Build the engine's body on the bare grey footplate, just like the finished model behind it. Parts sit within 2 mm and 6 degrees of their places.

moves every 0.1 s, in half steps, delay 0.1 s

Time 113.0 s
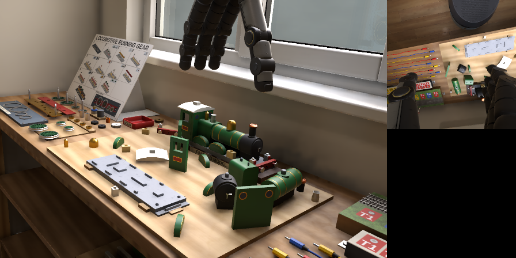C517 R511521401500600500452500588152t500408676i530590678m500590678r470590678e412394380

hold
Ri500503499r500503499
Ri500513494r500513494
Ri500520490r500520490
Ri500528482r500528482
Ri500522485r500522485
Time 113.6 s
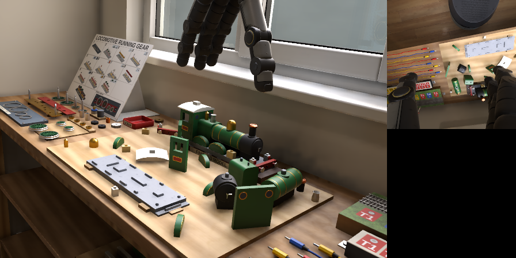C517 R511521401500600500452500588152t500408676i530605671m500590678r470605671e412394380

Ri500515489r500515489
Ri500507494r500507494
hold
hold
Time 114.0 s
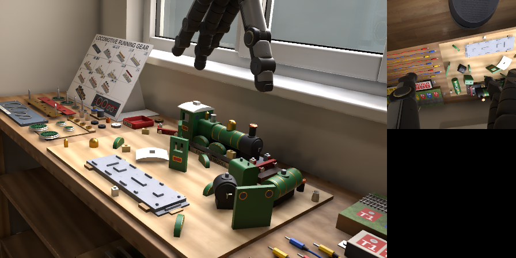C517 R511521401500600500452500588152t500407676i530623659m500590678r470623659e412394380

R498502502500502500500t500504500m500497500
R494506506500504500500t500505500m500495500
R480522518500514500500
R460540534500526500500t500504500m500496500
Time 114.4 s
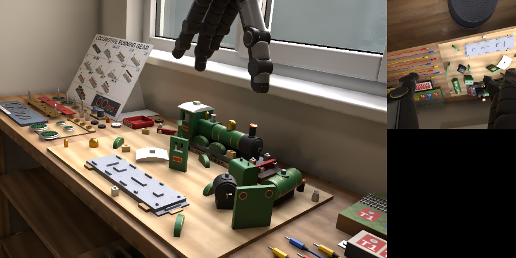C517 R511522402500600500454500589151t500412676i530621660m500586679r470621660e412394380

R438562555500540500500t500504500m500496500
R419576571500550500500t500504500m500496500
R413586577500556500500t500506500m500494500
R413588575500556500500t500508499m500496499
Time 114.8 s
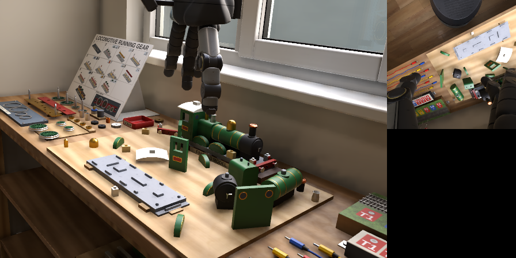C517 R498535414500600500482500598141t500416676i530621660m500581679r470621660e410393385

R429582561500546500500t500509499m500494499
R450568544500532500500t500508500
R474548524500518500500t500507500m500494500
R488528510t500506500m500494500
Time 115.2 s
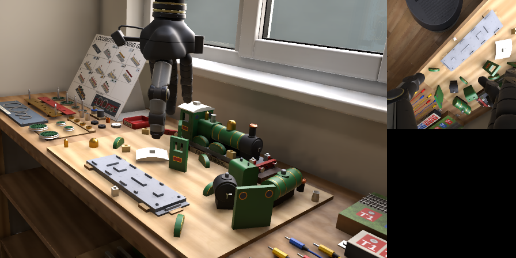C517 R485550425501600500511500599125t500426676i530621660m500574678r470621660e413394393

R498510502502502500500t500506500m500494500
R500502500t500499500m500495500
Rt500500499
Rt500501499
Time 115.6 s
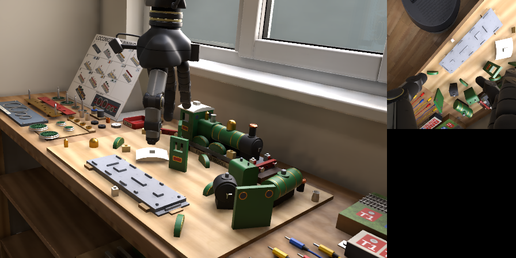C517 R484553426500600500513500599115t500429676i530621660m500567678r470621660e415395394

Rt500499500m500497501
Rt500504501i500502498m500490501r500502498
Rt500502500i500504496m500496500r500504496
R498500500500504500500t500506500i500504496m500496500r500504496
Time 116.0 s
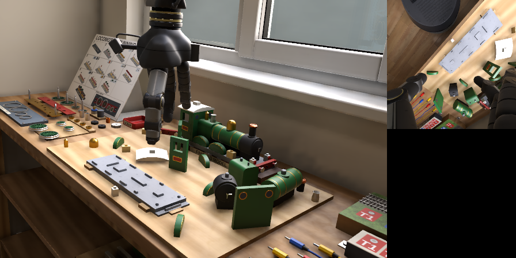C517 R484553426500600500513500599108t500431676i530620661m500562679r470620661e415395394

R496500500500508500500t500508500m500496500
R494500500500516500500t500510500
R492500502500526500500t500510500m500496500
R490500502500534500500t500509500m500496500
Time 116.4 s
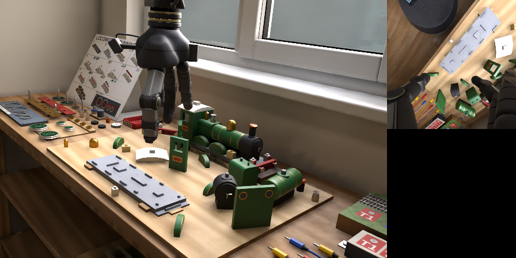C517 R483553426500600500524499597093t500441676i530620661m500557678r470620661e414395395

R486500502500544500500t500507500m500496500
R484500502500552500500t500506500m500494500
R482498504502556500500t500506500
R480500504502558500500t500508500m500494500
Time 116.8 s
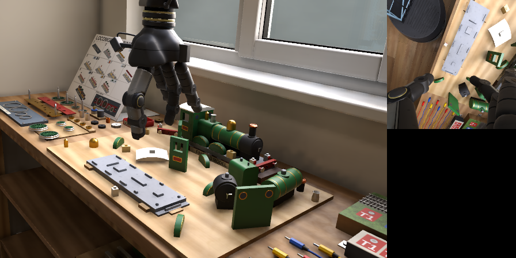C517 R480553426501600501555499584081t500448676i530620661m500552678r470620661e411394397

R480500502500560500500t500504500m500495500
R480500502500560500500t500504500m500494500
R480500504500560498500t500505500m500495500
R480500502500560498500t500507500m500494500
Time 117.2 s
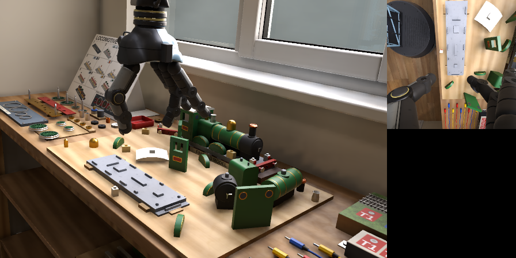C517 R477553427501600501581499558071t500452676i530620661m500546678r470620661e408393400

R480500504500560500500t500505500m500492500
R482504504500560500500t500506500
R480510502500560500500t500505500m500494500
R480518502500560498500t500507500m500494500
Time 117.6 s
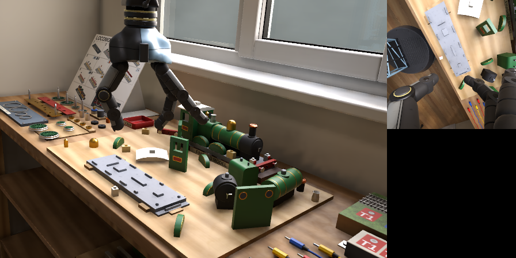C517 R473553427502600500598498519057t500459676i530620661m500539679r470620661e405392403

R482528504500560498500m500494500
R480540504500560500500t500507500m500493500
R482550504500560500500t500506500m500494500
R482554504500560498500t500506500m500494500
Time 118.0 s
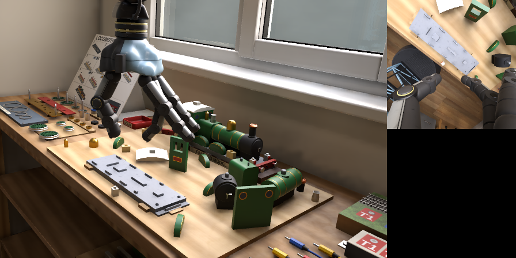C517 R468561428502600499596498472041t500466676i530620661m500531679r470620661e407393409

R480558504500560498500t500506500m500494500
R480560504500558498500t500503499m500498499
R482558502500556500500t500507498i500503497m500490497r500503497
R482556502500554500500t500502500i500505496m500498500r500505496
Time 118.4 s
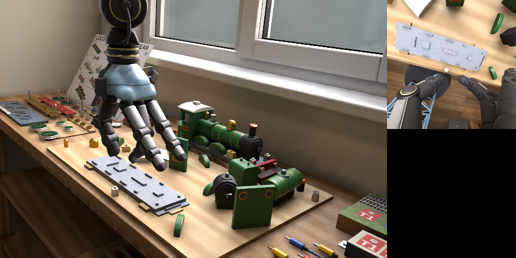C517 R465572429503600498580497440032t500471676i530620661m500526678r470620661e413397415

R484550502500548500500t500503499i500504496m500496499r500504496
R488544502500538498500t500507498i500501499m500490497r500501499
R492532502500528498500t500501500i500504496m500499500r500504496
R494522502500520500500t500499501i500505496m500504502r500505496
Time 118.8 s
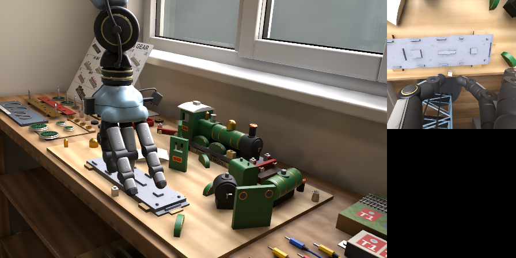C517 R462581429502600498557497418018t500476674i530619662m500518676r470619662e420402423

R496512502500510500500i500505496r500505496
R498506500500504500500i500505496r500505496
hold
Rm500501500
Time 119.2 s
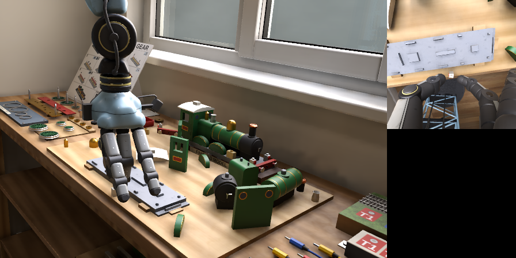C517 R461584429502600497551497414026t500474676i530623658m500524678r470623658e422404426

R500500500
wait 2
R500504500
R498510498498500500500
R498518498
R498520500
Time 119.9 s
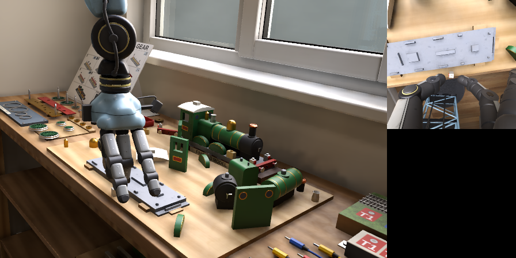C517 R461585429502600497551496414027t500474676i530625657m500524678r470625657e423406427

R498520500
R500520500
R500516500
R500512500m500499500
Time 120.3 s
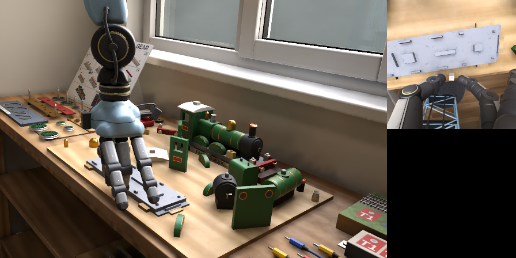C517 R461589429502600496551496414027t500474676i530625657m500524678r470625657e427408428

Rt500503500m500496500
R500502500t500507500m500494500
Rt500505500
Rt500505500m500494500
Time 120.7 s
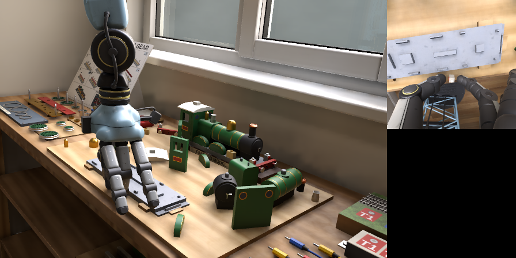C517 R461590429502600497551496414019t500478676i530625657m500520678r470625657e428409428

Rt500505500m500494500
Rt500501500m500498499
Rt500503499i500497502m500495498r500497502
Ri500495504r500495504
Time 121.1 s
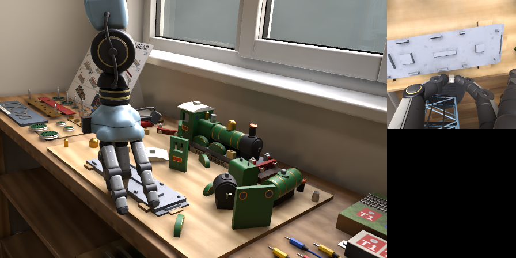C517 R461590429502600497551496414012t500481676i530624657m500516678r470624657e428409428

Rt500503499i500493506r500493506
Ri500493506r500493506
R500494500500498500500i500492506r500492506
R500484498500494500500i500495503r500495503
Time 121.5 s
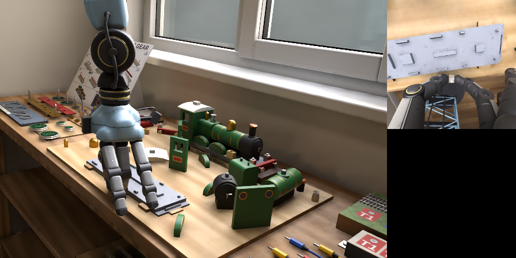C517 R461590429502600497551496414010t500482675i530618663m500515678r470618663e428409428

R504474496500482500500i500497502r500497502
R508468494500464500500i500498502r500498502
R514472492500444500500
R518484488500426500500
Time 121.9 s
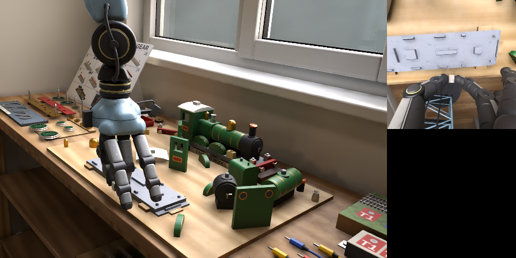C517 R462585428503600497565496424010t500482675i530613667m500515678r470613667e424405423

R522496486500414500500i500501499r500501499
R524500484500408500500
R522500484500408500500
R522500486500408500500i500499500r500499500
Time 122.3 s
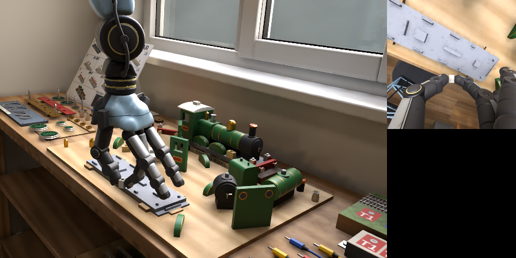C517 R466584426504600499597496475010t500482675i530613667m500515678r470613667e428405414

R524500486500408500500
R524500486500406500500
R522500484500408500500
R522500484500408500500e527510424
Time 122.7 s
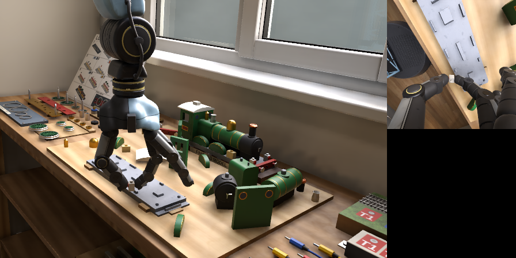C517 R470584423504600501595496531010t500482675i530611667m500515678r470611667e431405405

R524500486500408500500e527514420
R524500484500406500500e525516418
R524500486502408500500e525520420
R524500486502408502500e525522420
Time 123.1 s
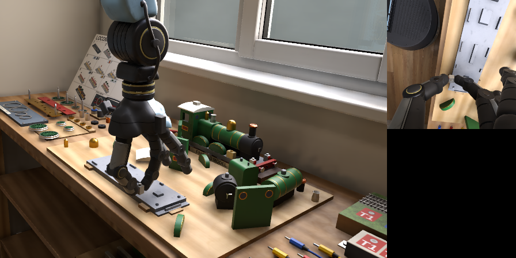C517 R475584421503600503556496582010t500482675i530611667m500515678r470611667e436408390

R524502486500408502500e525526420
R522502486500406500500
R522500486500408500500
R522500486500410502500
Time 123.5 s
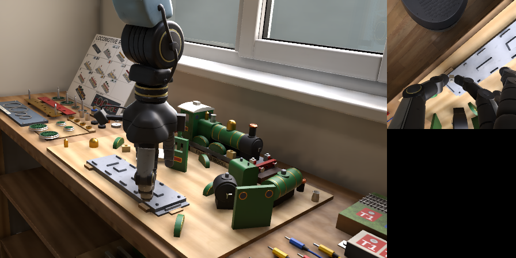C517 R480584418500600505487495599010t500482675i530611667m500515678r470611667e442414371

R522500490500422502500
R516502492502436502500
R510502494502456500500
R506506496500474500500
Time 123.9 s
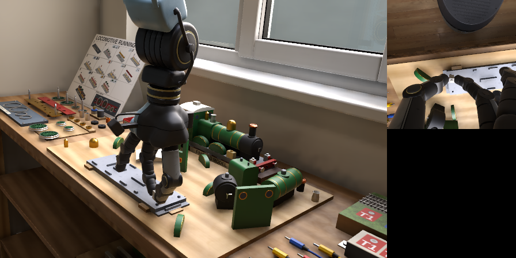C517 R484584416497600504443495582010t500482675i530611667m500515678r470611667e445419362

R502506500
R500504502500498500500
hold
hold
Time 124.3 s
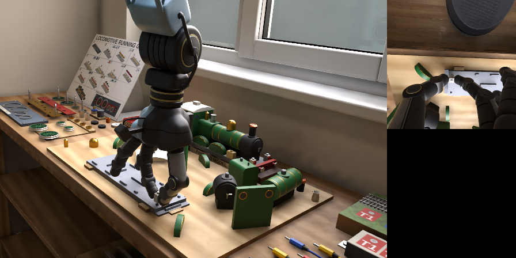C517 R484585416496600504434495575010t500482675i530611667m500515678r470611667e446421360

hold
R500500500498500498500
R498502500498498498500
R498504502
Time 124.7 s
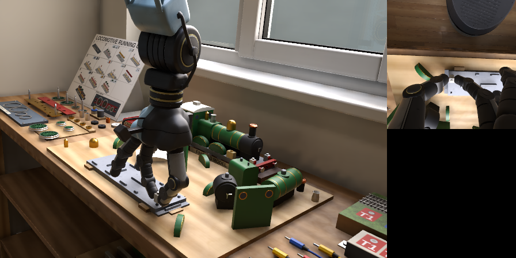C517 R484585416497600503433496574010t500482675i530611667m500515678r470611667e446420361

R498506502
R498508502
R498508502
R500506500
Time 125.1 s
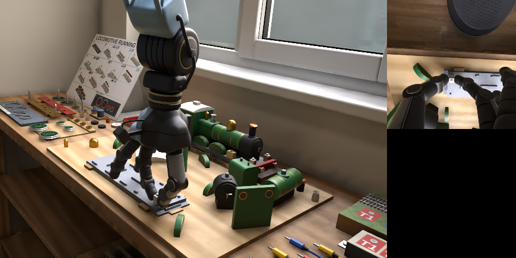C517 R484587416497600503433496574010t500482675i530611667m500515678r470611667e447421362

R500504500
R500502500
hold
hold
R500502500t500502500m500498500
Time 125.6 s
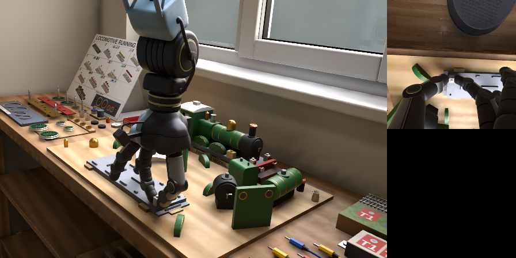C517 R484587416497600503433496574010t500482675i530611667m500515678r470611667e447421362

R500504500t500501500m500499500
Rt500499500m500501500
hold
Rt500498500m500501500
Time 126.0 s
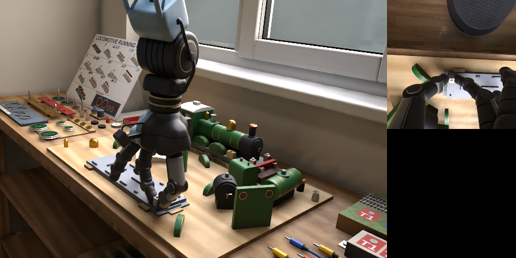C517 R484588416497600503433496574012t500481676i530611667m500516678r470611667e448422362

Rt500498500m500502500
Rt500495500i500501499m500506500r500501499
Ri500507495m500508500r500507495
Ri500510493m500508500r500510493
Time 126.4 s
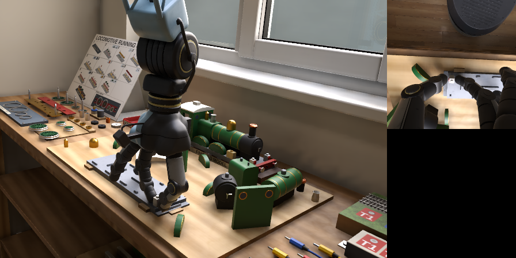C517 R484588416497600503433496574018t500478676i530612667m500519678r470612667e448422362

Rt500498500i500509493r500509493
Ri500507495m500501500r500507495
R500494500498498500500i500504496m500499500r500504496
R502484498498496500500i500503497m500498500r500503497
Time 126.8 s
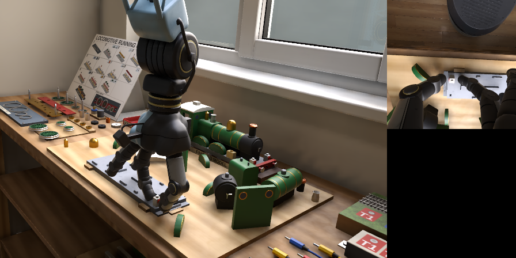C517 R484587416497600503433496574026t500475676i530623658m500524678r470623658e447421362

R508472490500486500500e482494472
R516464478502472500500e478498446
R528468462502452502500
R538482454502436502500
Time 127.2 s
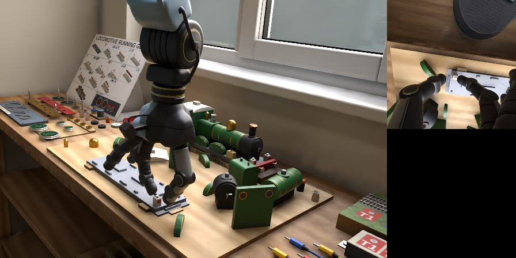C517 R487581412497600503420496560024t500475676i530624657m500523678r470624657e444421354

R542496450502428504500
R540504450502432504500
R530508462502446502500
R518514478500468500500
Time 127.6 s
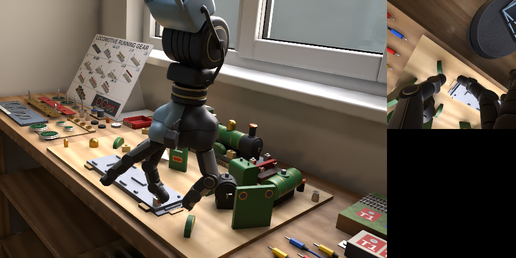C517 R495581402494600502402494518024t500475676i530624657m500523678r470624657e445430340

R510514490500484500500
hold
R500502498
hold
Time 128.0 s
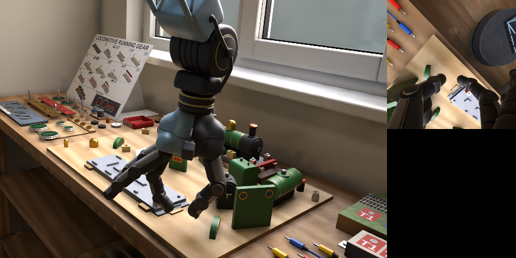C517 R496583401494600502401493511024t500475676i530624657m500523678r470624657e446432338

hold
R506498500502502500500t500501500
R514494498510504498500e492514470
R534496496524508496500t500503499i500498502m500496499r500498502e485536432
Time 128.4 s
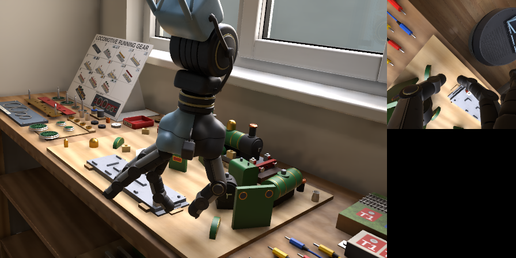C517 R497582401494600504401494512024t500476676i530624657m500523678r470624657e446432336

R552500492536510494500t500501500i500501500m500500501r500501500e479562398
R564502491544512492500m500501500
R562502493544512490500t500502499i500497503m500497499r500497503
R546504494534510492500t500501500i500499500m500499500r500499500
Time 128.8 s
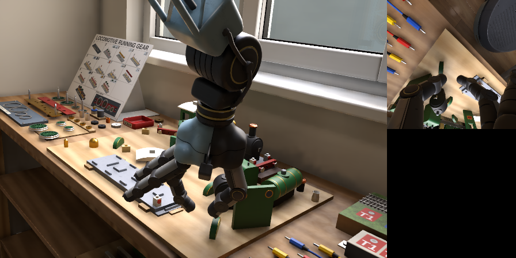C517 R509582400500595530402494518022t500477676i530625657m500522678r470625657e441447316

R528506498520506494500i500499500m500498500r500499500
R512506500t500502500i500497502m500498500r500497502
Ri500495504m500497499r500495504
Rt500500501i500502499m500500501r500502499
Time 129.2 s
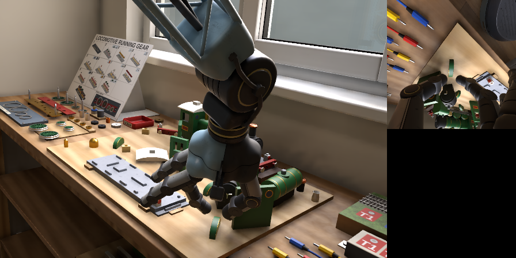C517 R512583400503593538402495520018t500478675i530622659m500520677r470622659e440453310

Rm500501501
hold
R500502500502500500500
R500510502
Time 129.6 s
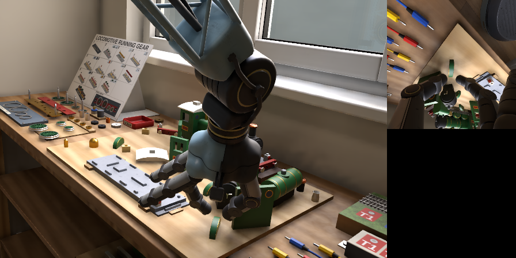C517 R512583400503592538402495521019t500478676i530625657m500520678r470625657e440453309

R500516502
R500520502500498500500
R500520500
R500520498
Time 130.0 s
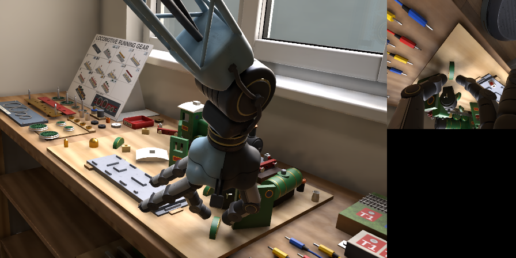C517 R512587400503592539402495520019t500478676i530625657m500520678r470625657e441456309

R500516500t500505500m500496500
R498512500t500506500m500495500
R500506500t500506500m500495500
R500502500t500502499m500499499
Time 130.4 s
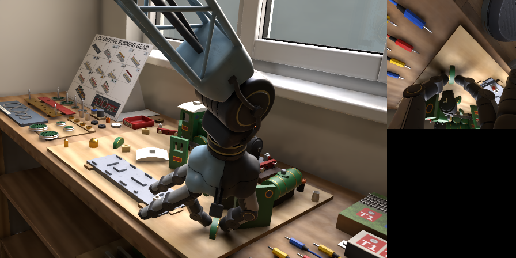C517 R512589400503592539402495520012t500482676i530625657m500517678r470625657e442457309

Rt500505498i500499501m500493498r500499501
Rt500508497i500495504m500488496r500495504
R500496500t500511496i500491508m500483494r500491508
R500490500t500507497m500490496
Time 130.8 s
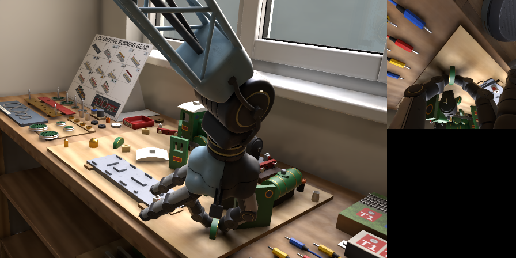C517 R512589400503592539402495520006t500484676i530622660m500514678r470622660e442457309

R500474500t500505498i500492506m500494497r500492506
R498450502t500504499i500492506m500495498r500492506
R494434506500496500500
R488430516500492500500i500495503r500495503
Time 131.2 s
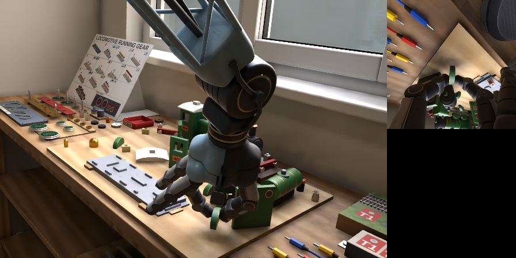C517 R512583400503592539402495520007t500484676i530612667m500514678r470612667e440454309

R478444532500482500500i500498501m500493497r500498501
R462466554500468502500t500505498i500498501m500492497r500498501
R445486578500456502500t500506497i500495503m500490496r500495503
R433498593500448502500t500507497i500493504r500493504e544526524
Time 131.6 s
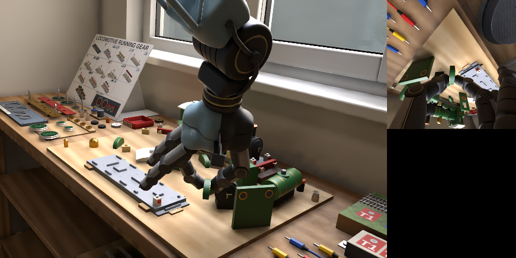C517 R506573408497592538400495504007t500484676i530608670m500514678r470608670e438449310

R427500603500442500500t500507497m500488495
R425504605500440500500t500509496i500495502m500486494r500495502
R425514605500440500500i500496502r500496502
R427528603500442502500i500496502m500485494r500496502
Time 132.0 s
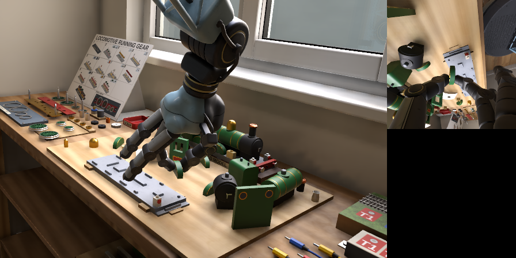C517 R491573428483593534407495465006t500485675i530601674m500514677r470601674e448454317

R435540589500448502500i500495502r500495502
R447548574500458500500t500509496m500484493
R464544550500472500500i500497501r500497501
R480530528502484500500
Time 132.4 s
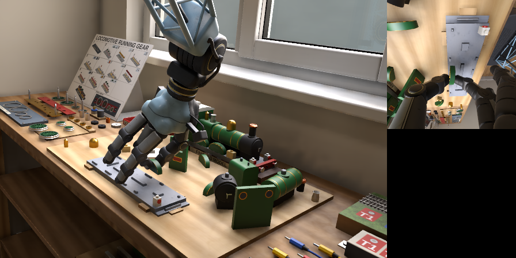C517 R479581445472593526424495436005t500485675i530595676m500514677r470595676e462461331

R492514510
R496504502500498500500t500506498i500499500m500489496r500499500
R498500502t500504499m500493498
R502500502500500500500i500501499r500501499
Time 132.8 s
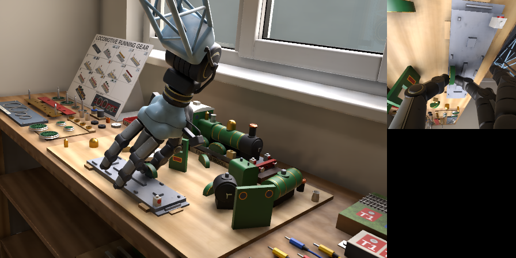C517 R477585448471593524427495432006t500485675i530594676m500514678r470594676e465464335

Ri500503499r500503499
Rt500504498i500504499m500493497r500504499
Ri500504499m500494498r500504499
Ri500504498r500504498
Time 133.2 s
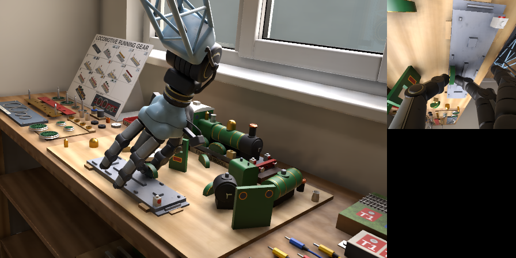C517 R477584448471592525427495432007t500484676i530598675m500514678r470598675e465464335

R500500502500498502500t500504499i500504498r500504498
R500502502
R500504504498498504500
R500506502
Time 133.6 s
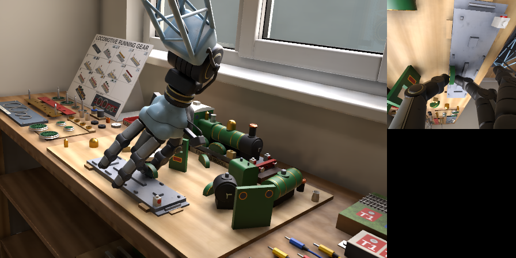C517 R477585448470592524427494431007t500484676i530602673m500514678r470602673e466465335

R500506502e504512498
R500506498t500503499i500501499r500501499
R500504498i500502499m500495498r500502499
Ri500503498r500503498
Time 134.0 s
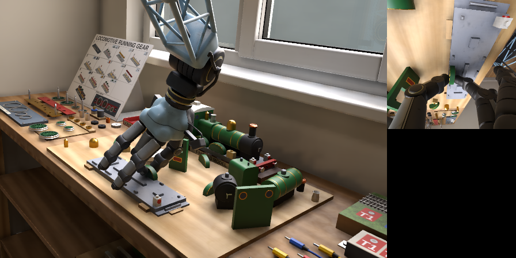C517 R477586448469592523428493431007t500484676i530602673m500515678r470602673e467467335

hold
R500500500i500502499r500502499
Ri500502499r500502499
hold
